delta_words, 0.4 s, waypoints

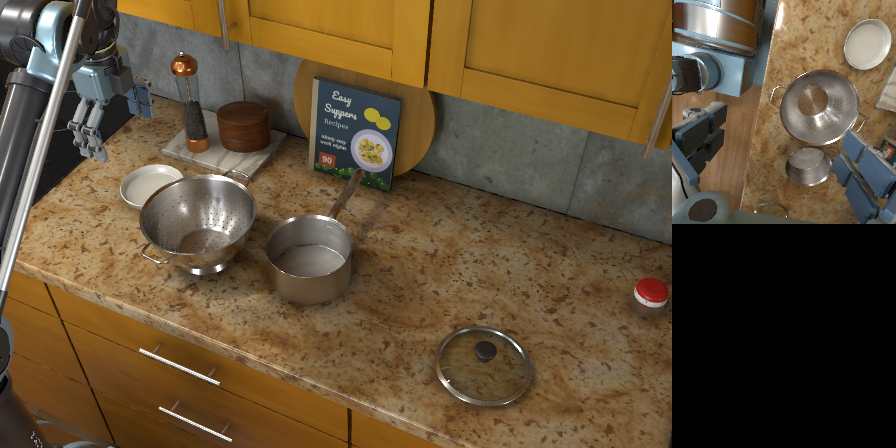R -383 787 1024, 0 100 0, 43 0 90, 120. Camera 1182, -1 70 71, 100 1 0

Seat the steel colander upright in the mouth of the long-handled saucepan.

R right 11 down 21 near 5 tipaway 2 ccw 4 tipright 1 close 40
